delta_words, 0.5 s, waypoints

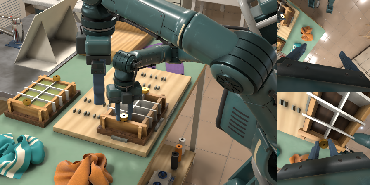R -29 766 1099, -1 100 0, 96 0 27, 28. L -70 421 723, 0 100 0, 5 0 -100, 110. Base. Camera 867, 1 52 85, 100 -3 0

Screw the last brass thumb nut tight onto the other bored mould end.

R right 0 cw 35 close 28 L right 0
